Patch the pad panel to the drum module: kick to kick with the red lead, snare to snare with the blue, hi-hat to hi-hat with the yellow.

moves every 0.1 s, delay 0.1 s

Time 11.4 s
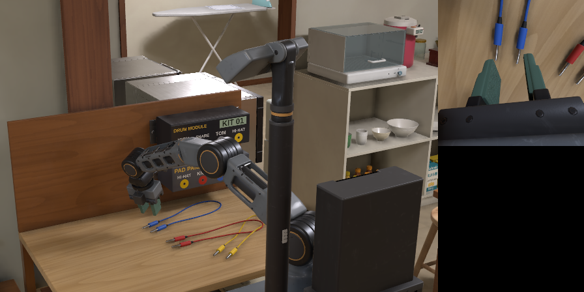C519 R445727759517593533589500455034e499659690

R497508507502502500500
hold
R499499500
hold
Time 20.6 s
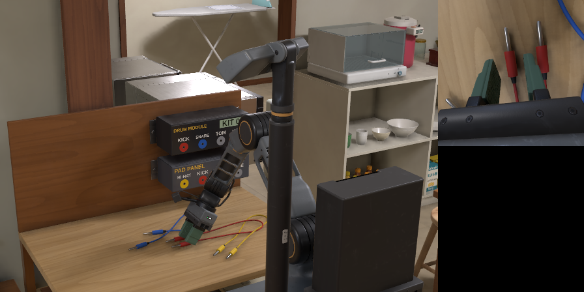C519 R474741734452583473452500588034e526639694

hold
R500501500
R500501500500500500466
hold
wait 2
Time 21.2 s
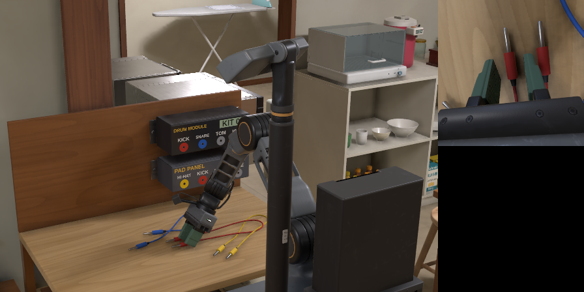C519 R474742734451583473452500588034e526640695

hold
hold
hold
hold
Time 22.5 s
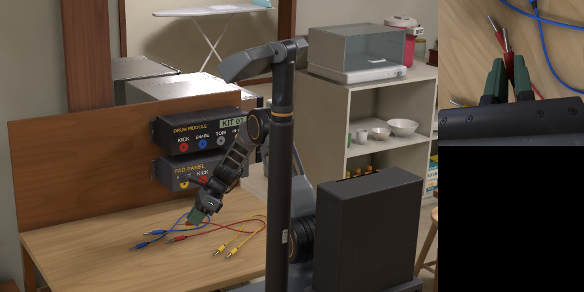C519 R479729748444583496494500600012e532634691

R515480543501536500500
R515482542501535500500
R515485540500534499500
R515488537500532500500
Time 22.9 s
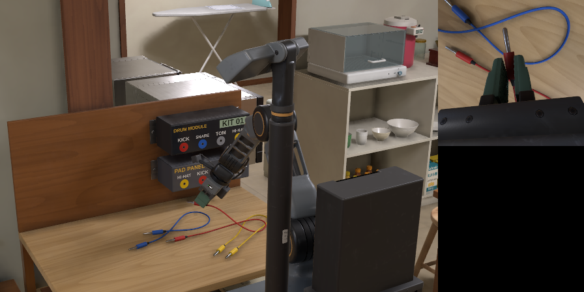C519 R486721766450583525545500590012e535632689

R513491533500528500500
R512493529500524500500
R510495525500521500500
R508496522500518500500
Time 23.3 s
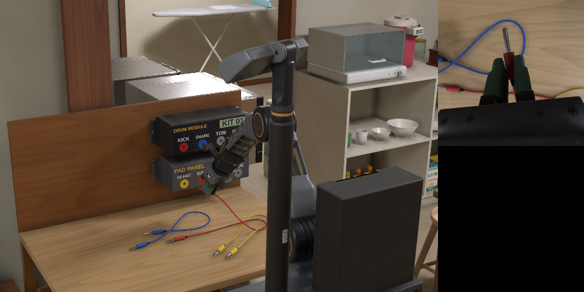C519 R491717780463583542575500566012e535633690

R505497518500515500500
R504499513500511500500
R503499509501507500500
R502499505501504500500
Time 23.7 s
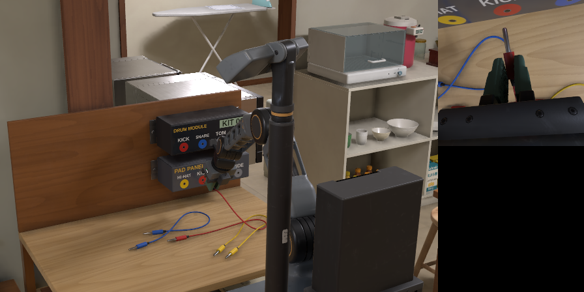C519 R494716787472583548587500550012e534635692

hold
hold
hold
R498500503499500500500
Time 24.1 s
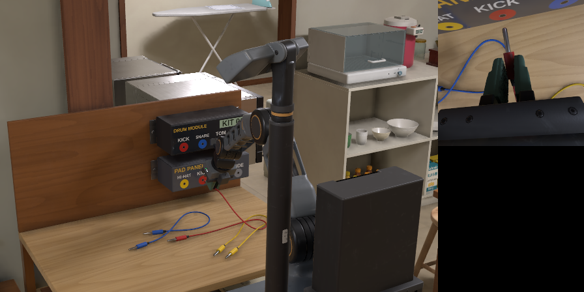C519 R494716787473582550588500548012e534635693

R495500507
R493501510
R493500511
R494500511
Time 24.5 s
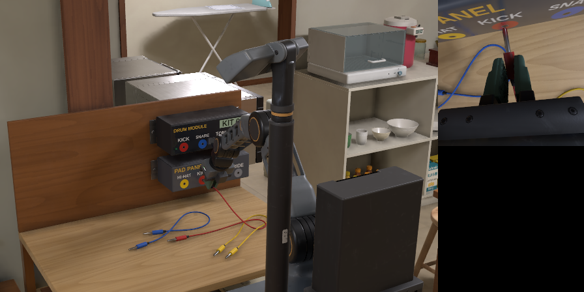C519 R492716791473583549588500548012e533637695

R493500511500499500500
R493500511
R493499512
R492500513
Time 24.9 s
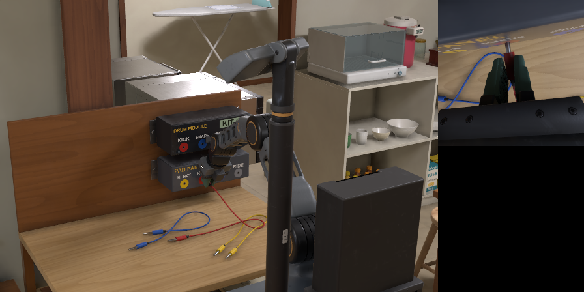C519 R490716795474584548588500548012e531641698

R491500515
R493500511
R495500507
hold
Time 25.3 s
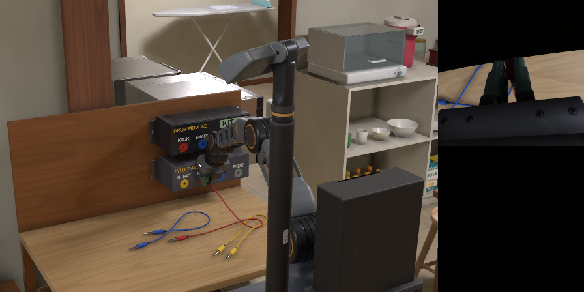C519 R489716797474584547588500548012e530644700

hold
R498500502
R500500498
R501501497
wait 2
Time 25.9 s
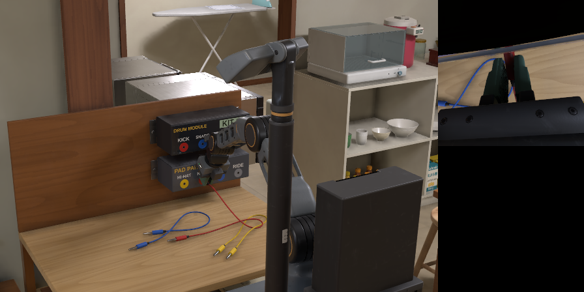C519 R489716797473583549588500548012e530643700

R500500500500500500500
hold
hold
hold
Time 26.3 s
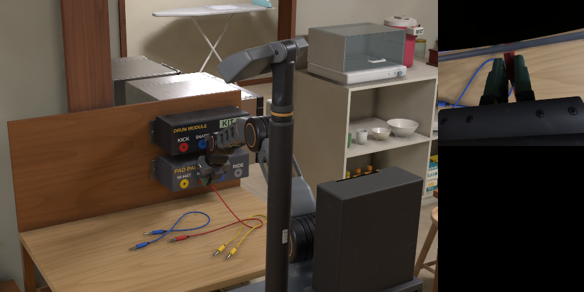C519 R489716797473583549588500548012e530643700

R500500499500500500522
hold
hold
hold
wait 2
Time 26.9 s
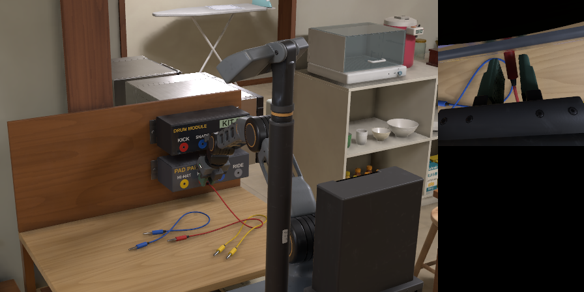C519 R489716797473583549588500548027e530643699

R500499500
R503496496499497500500
R506492490499493500500
R508489484499488499500
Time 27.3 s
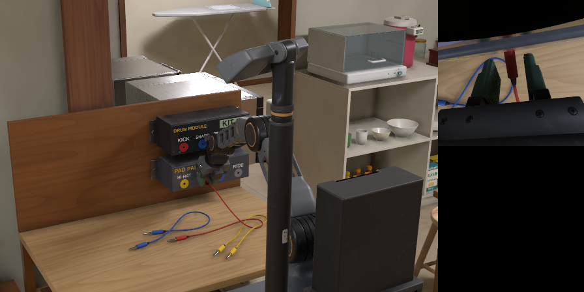C519 R489716796472583548587500549034e531642699

R509488481499484499500
R510491478498479499500
R511495475498475499500
R510500471498470498500
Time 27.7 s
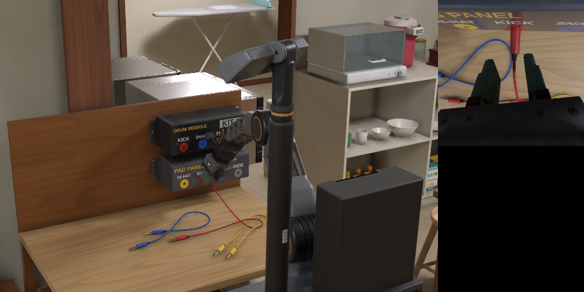C519 R493711788464584540574500568034e535636695

R509503468499467498500
R508506466499465498500
R508510464499463497500
R507513463499462497500
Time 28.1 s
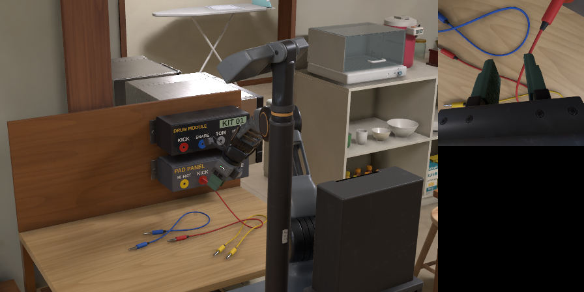C519 R496712775453586518536500593034e539633692

R507514464499462497500
R507514464500463497500
R508515465501463497500
R508516465501462497500
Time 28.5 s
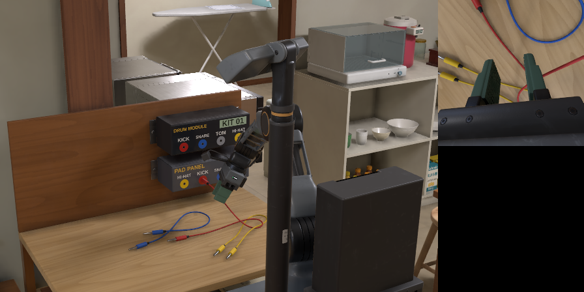C519 R499718760454588491482500598034e540633692

R508517465501462497500
R507516466501463498500
R508515467502464498500
R508514471502467499500
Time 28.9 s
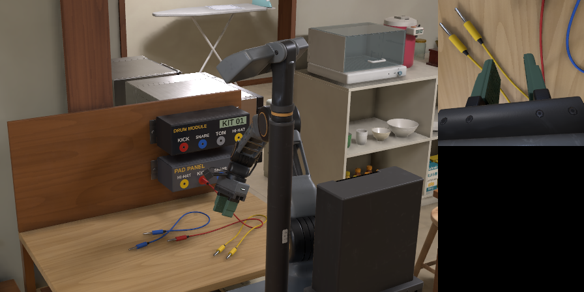C519 R502725745468590471433500575034e538633692

R507512475502471499500
R505509481501478499500
R503507486501485499500
R502504492500491500500
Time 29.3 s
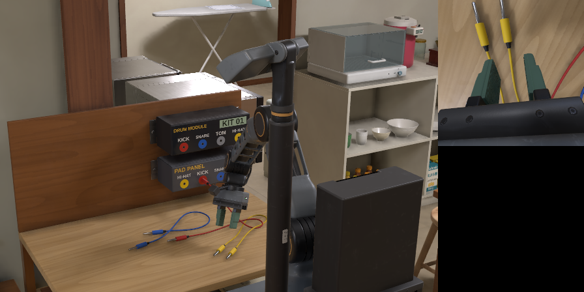C519 R505730734484592463409500540034e536632690

hold
hold
hold
R496504493498503500500
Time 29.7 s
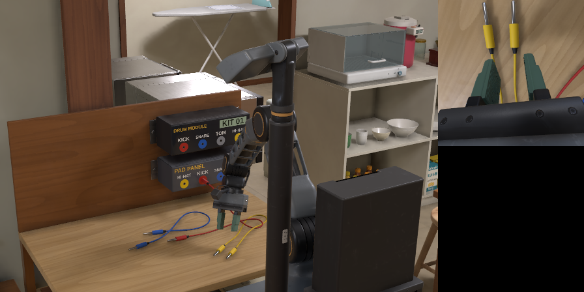C519 R506731732487592462406500533034e535632689

R492508485495505502500
R489512479493506503500
R488514478492507503500
R489516482494506503500
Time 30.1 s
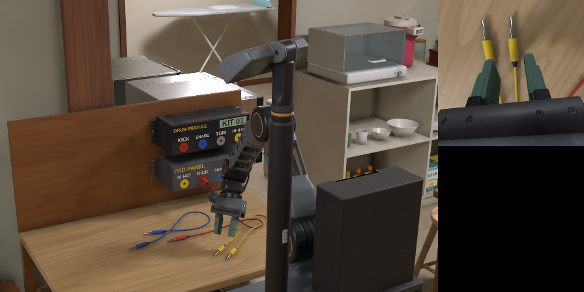C519 R503734727483589458408500538034e534633690

R493517488496504502500
R497514493
R499510498499501501500
R500505499
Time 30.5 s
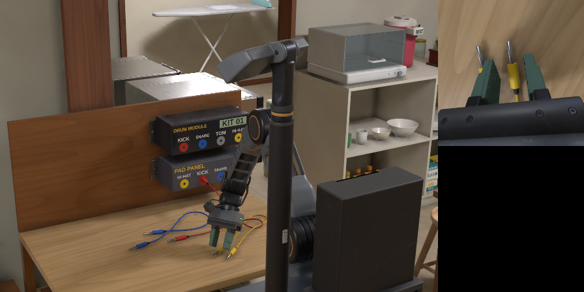C519 R499741721477585453410500544034e532635692

R500502500
hold
R500500500500500499466
hold
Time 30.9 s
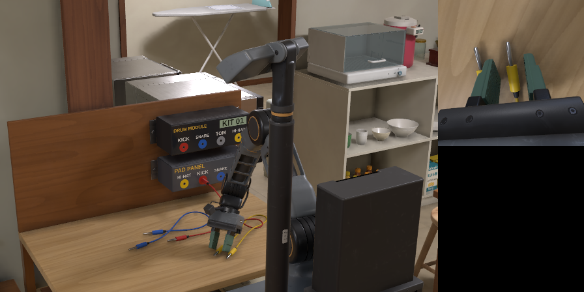C519 R499742721476585453410500544034e532636693

R500500500500500500500
hold
hold
hold
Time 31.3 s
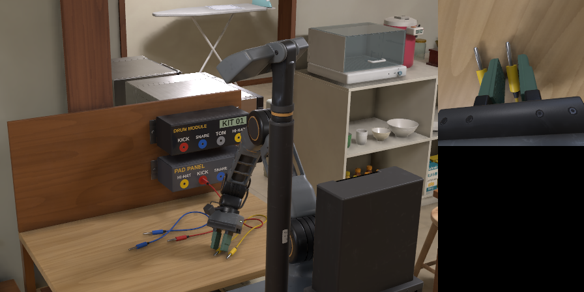C519 R499742721477585453410500544017e532636693

hold
hold
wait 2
R492493497500504500500
R482486493500509500500
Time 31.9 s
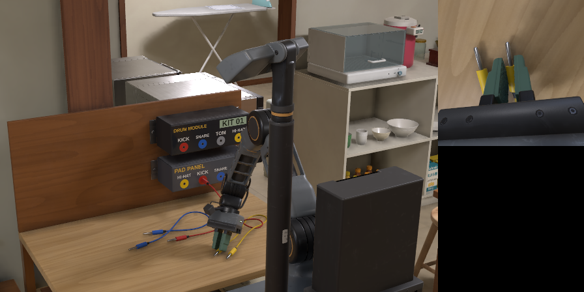C519 R499742721477585453410500544012e532636693

R470486487500515500500
R461491484500520500500
R460502484500521500500
R465510485500519501500
